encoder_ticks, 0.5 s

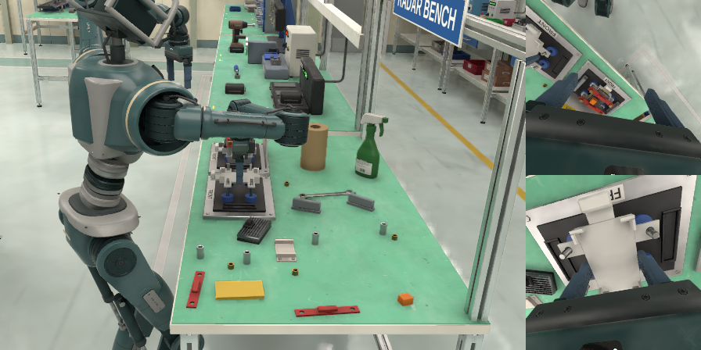R joints 85 26 -97 112 -98 84 -62, 373 -54 930, 0 0 -100, 53 85 0, 74. L joints -15 127 37 123 -51 84 -132, 328 256 1162, 0 0 -100, 0 100 0, 110. Torso joints 429. Base. Camera -500 -1425 1619, 53 75 -39, 83 -56 3
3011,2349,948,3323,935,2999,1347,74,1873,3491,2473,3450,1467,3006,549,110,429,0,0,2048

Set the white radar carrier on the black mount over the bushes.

2984,2345,928,3310,902,2976,1344,64,1873,3490,2473,3450,1467,3006,549,110,429,0,0,2048
